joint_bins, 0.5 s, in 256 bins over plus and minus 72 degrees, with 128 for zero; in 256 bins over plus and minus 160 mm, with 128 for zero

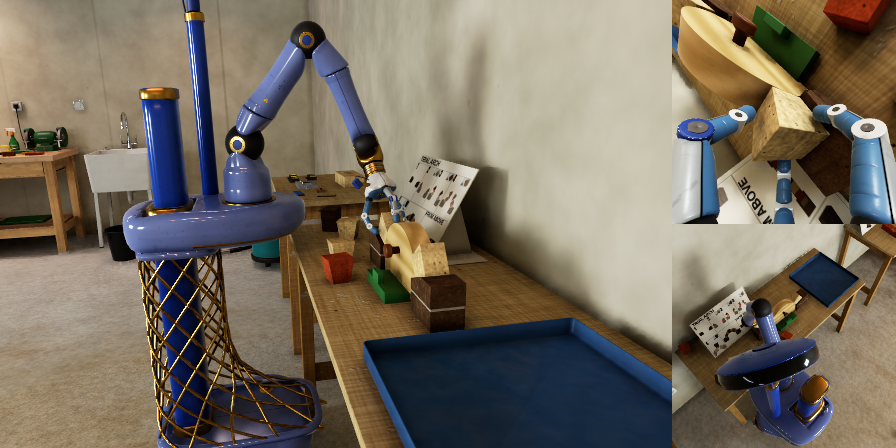R joints 24 30 13 129 -86 38 -31, 435 -216 125, 13 -56 -82, -5 82 -57, 73, tips 0 -44 146, 39 22 146, -39 22 146. Torso joints 584. Base. Camera 56 -1462 453, 17 95 -24, 98 -19 -3

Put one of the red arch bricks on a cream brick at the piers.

127 114 133 135 143 129 122 156 128 124 128 132 130 128 125 130 128 128 128 128 128
